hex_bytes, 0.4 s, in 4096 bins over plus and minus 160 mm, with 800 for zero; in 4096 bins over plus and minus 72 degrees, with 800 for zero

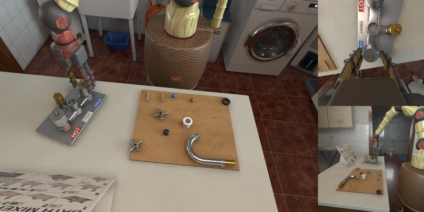R -271 577 528, 1 100 1, -97 1 24, 57. Camera 686, 4 80 60, 100 -5 0

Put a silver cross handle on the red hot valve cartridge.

8387A16447FA7FC800914
